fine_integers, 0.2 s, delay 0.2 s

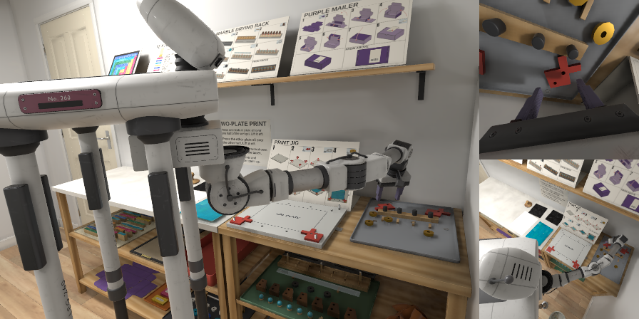R 889 359 854, 2 34 -94, -100 8 1, 66. Base. Camera 238 -739 1326, 5 97 -23, 99 -7 -7
88893,35897,85360,-19429,21180,3498,6614,0,0,0

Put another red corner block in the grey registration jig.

88997,36383,84415,-19384,21211,3467,6614,-7,3,1
